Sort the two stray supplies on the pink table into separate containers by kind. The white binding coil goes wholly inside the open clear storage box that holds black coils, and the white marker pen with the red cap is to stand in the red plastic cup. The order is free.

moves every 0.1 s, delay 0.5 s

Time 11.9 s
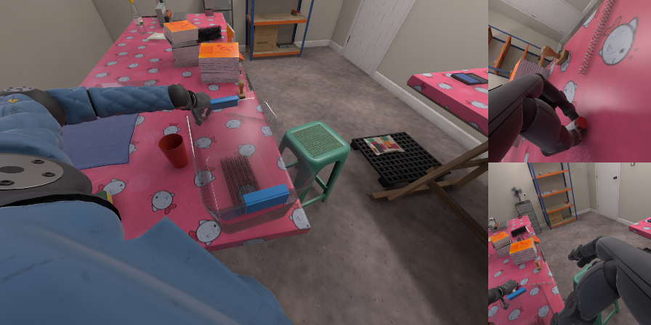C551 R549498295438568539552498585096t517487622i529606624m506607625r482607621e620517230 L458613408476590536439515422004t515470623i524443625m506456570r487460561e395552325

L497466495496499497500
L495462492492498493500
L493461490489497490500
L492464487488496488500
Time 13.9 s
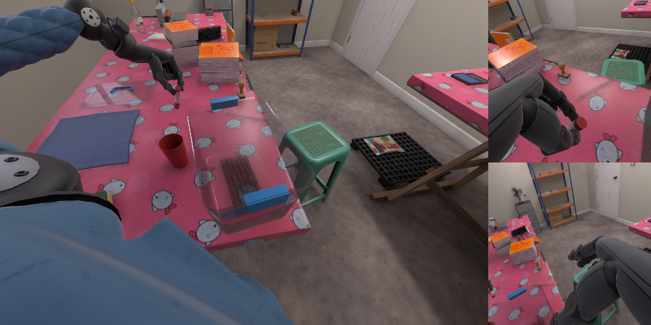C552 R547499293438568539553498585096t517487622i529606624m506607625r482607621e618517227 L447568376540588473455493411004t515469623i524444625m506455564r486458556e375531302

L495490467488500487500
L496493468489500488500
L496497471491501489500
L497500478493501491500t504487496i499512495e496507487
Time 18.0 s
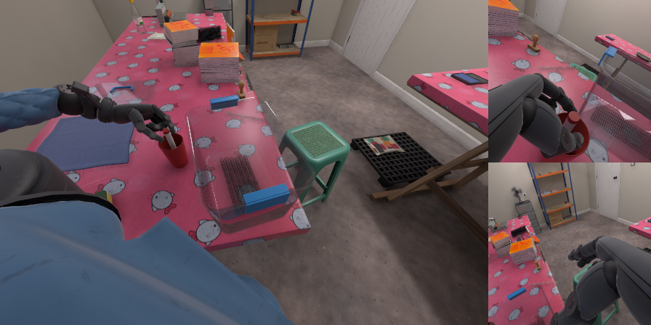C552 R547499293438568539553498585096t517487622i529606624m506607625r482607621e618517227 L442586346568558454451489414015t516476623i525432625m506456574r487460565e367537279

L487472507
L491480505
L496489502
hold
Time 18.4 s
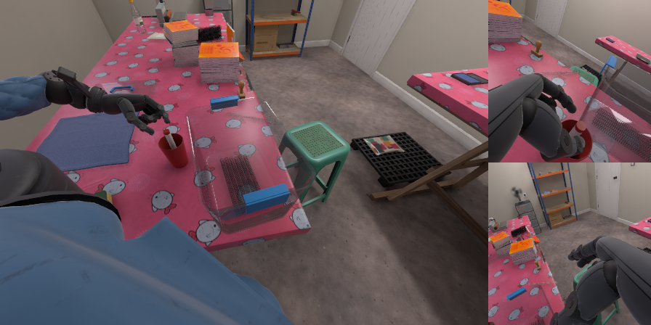C552 R547499293438568539553498585096t517487622i529606624m506607625r482607621e618517227 L436575350568558455451490413033t516487624i527420625m506456574r487460567e367536279

hold
hold
hold
Li500499500
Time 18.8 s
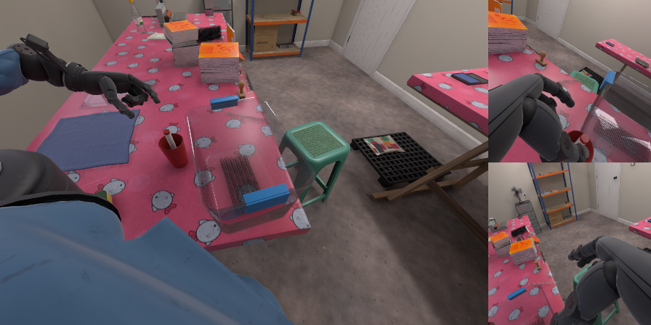C552 R547499293438568539553498585096t517487622i529606624m506607625r482607621e618517227 L432567353568558455451489413040t516493623i527415625m506456574r487460567e367535279

L500498499t501505501i501494501
Lt500512500i501488500
Lt500517499i501486500
Lt500514498i501487498
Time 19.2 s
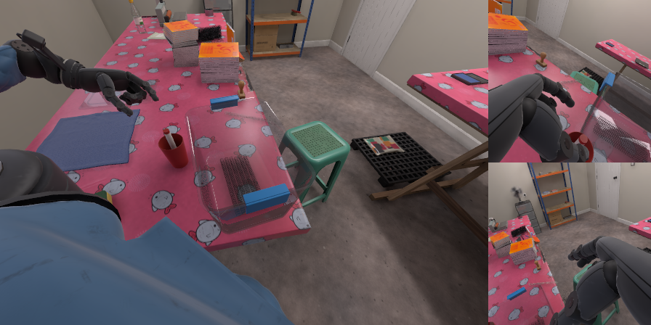C552 R547499293438568539553498585096t517487622i529606624m506607625r482607621e618517227 L432567353568558455451489413041t516493623i527415625m506456574r487460567e367535280

Li501492498
hold
hold
hold
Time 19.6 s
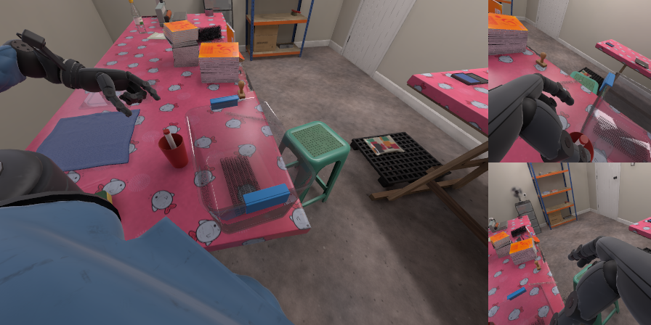C552 R547499293438568539553498585096t517487622i529606624m506607625r482607621e618517227 L432566353568558455451490413054t516501624i528405626m506456574r487460567e367535280

L506500504t500495501i499510501
L513502511501501499500t500490502i498516501
L522505519502503499500t500489501i499515497
L528507526503504499500t500489498i499513489
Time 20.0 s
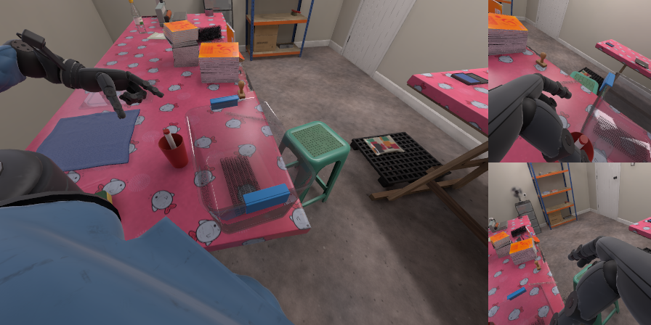C552 R547499293438568539553498585096t517487622i529606624m506607625r482607621e618517227 L432566353568558455451490413070t517512622i529395624m506456574r487460567e367535280

L532510531503503500500t500489493i499512485
L535512533504503500500t500488487i499510489
L536514534505501501500t500488486i499510495
L537514534505499503500t501490491i500503499
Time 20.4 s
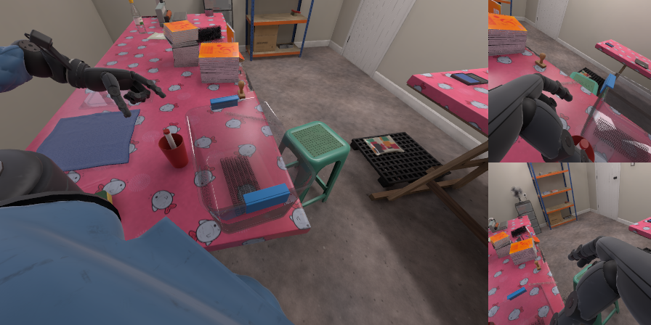C552 R547499293438568539553498585096t517487622i529606624m506607625r482607621e618517227 L435568357568557454450491414056t517505624i528408625m506456574r487460567e369536286

L537513533505497505500t500492497i500501500
L537512533505494506500t500498499i499505499r500500499
L536512531506491508500t500499500i500503500r500500501
L535511529506489509500t500500499r500500501
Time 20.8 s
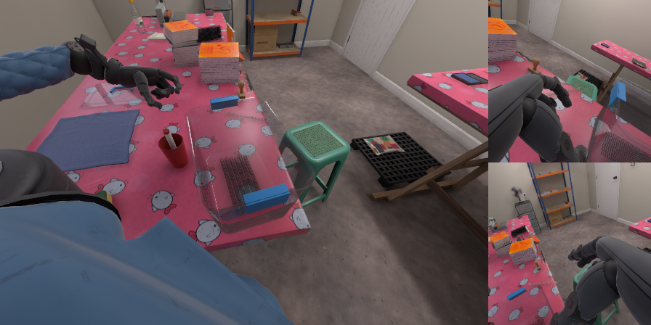C552 R547499293438568539553498585096t517487622i529606624m506607625r482607621e618517227 L450573371566559453445495417032t517489614i527424610m506456574r487460567e376538304

L533511526505488510500t501495499i500503499m500500499r500500499
L531510524504487511500t500498500i500499500m500500501r500500499e523498521
L528508520504486512500t500498499i500502499m500500499r500500499
L526506518504486511500t499500500i500498500m500500501r500500501
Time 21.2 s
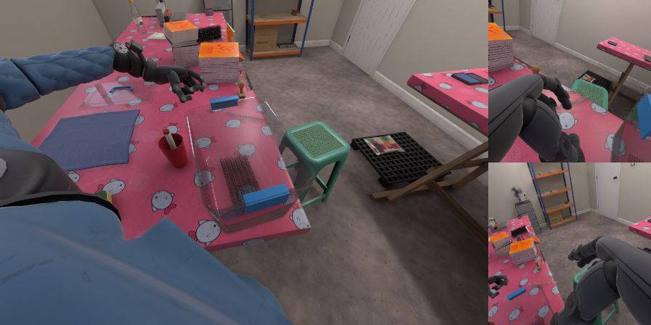C551 R549498295438568539552498585096t517487622i529606624m506607625r482607621e620516230 L467579388563567461451496413021t517481608i526430609m506456574r487460566e388540319

L524509516504486511500
L523510515503486511500i500498501
L520510514503487511500
L517510512503488510500
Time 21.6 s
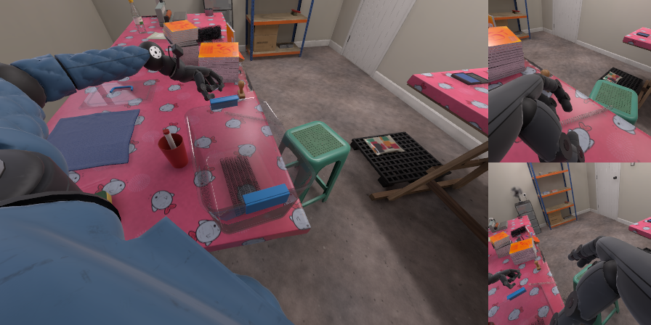C551 R549498295438568539552498585096t517487622i529606624m506607625r482607621e620516230 L480585400557579476467495406018t518478608i526431609m506456575r487460566e397539328

L513510509502490508500
L509508506501493505500
L504504502501497503500
hold
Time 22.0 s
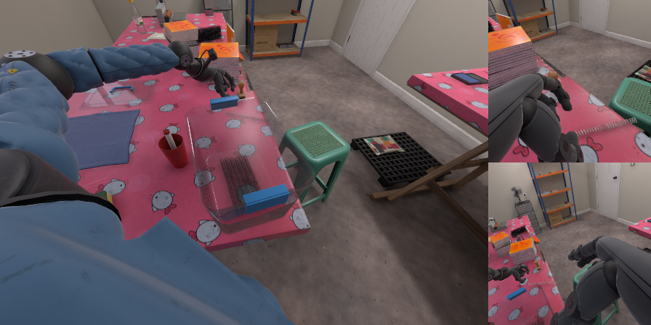C551 R549498295438568539552498585096t517487622i529606624m506607625r482607621e620517230 L491591408547588490487495401018t517478607i526430609m506456575r487460567e409539336

hold
hold
L503504498
L506511497
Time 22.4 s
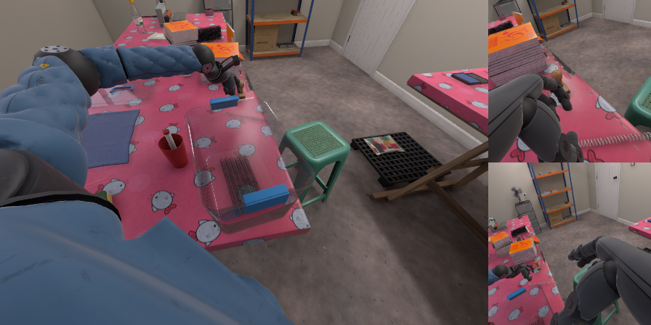C551 R549498295438568539552498585096t517487622i529606624m506607625r482607621e620516230 L495595412538592497499497400018t517478607i526429609m506456575r487460567e416539339

L509520495
L510526495e513508505
L510529495501501500500e514509505
L509528496e513511504
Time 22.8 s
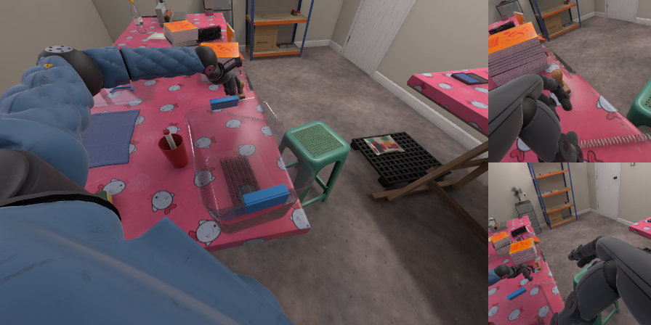C551 R549498295438568539552498585096t517487622i529606624m506607625r482607621e620516230 L496596412538593497499497400018t517478607i526429609m506456575r487460567e416540339

L506524496
L503518497
L501512498
L501508498
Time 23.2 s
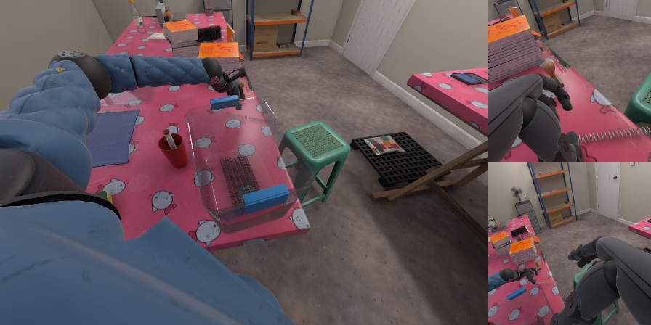C551 R549498295438568539552498585096t517487622i529606624m506607625r482607621e620516230 L499606411538593497499497400018t517478607i526429609m506456575r487460567e420543341

L501503499
hold
hold
hold
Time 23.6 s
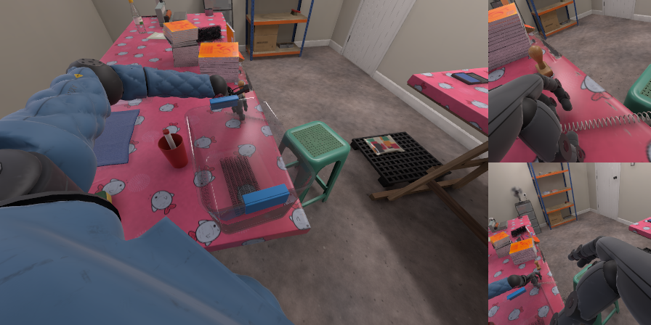C551 R549498295438568539552498585096t517487622i529606624m506607625r482607621e619516230 L501616410537593497498498400018t517478607i526429609m506456575r487460567e423547341

Lt500495500i499505500
hold
Li499505500
Li499505500
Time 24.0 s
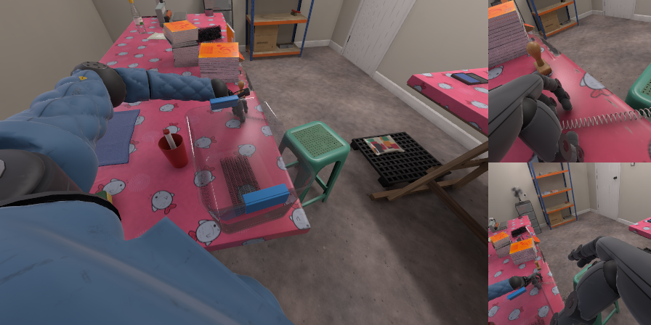C551 R549498295438568539552498585096t517487622i529606624m506607625r482607621e620516230 L502617410537593498499498400018t517478607i526429609m506456575r487460566e423547342

L500502497499500499500t500499500i499505500
Lt500498500i499505500
Lt500497500i499505500
Lt500496500i499505500
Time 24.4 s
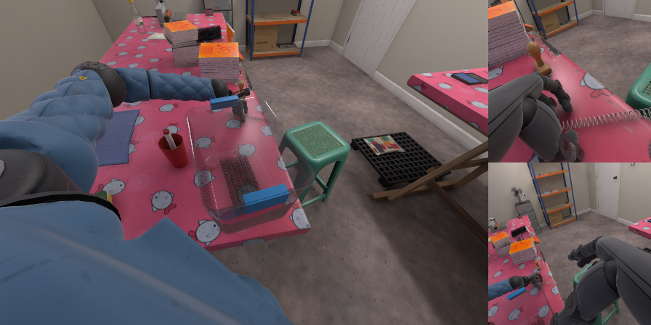C551 R549498295438568539552498585096t517487622i529606624m506607625r482607621e620516230 L502617410537593498499498400012t517473607i526434609m506456575r487460566e423547342

Li499506500
Lt500499500i499506500
Lt501501500i500503500
Lt501498499i500502498m500500499r500500499
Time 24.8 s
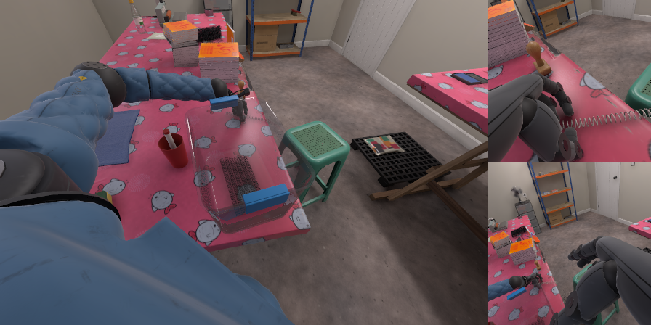C551 R549498295438568539552498585096t517487622i529606624m506607625r482607621e620516230 L502617410538593498499498400007t517472608i525440609m506456575r487460566e423547342

Lt501496498i500503497m500500497r500500498
Lt501494498i500504497r500500497
Li500505497m500500497r500500497
Lt501493498m500500497r500500497
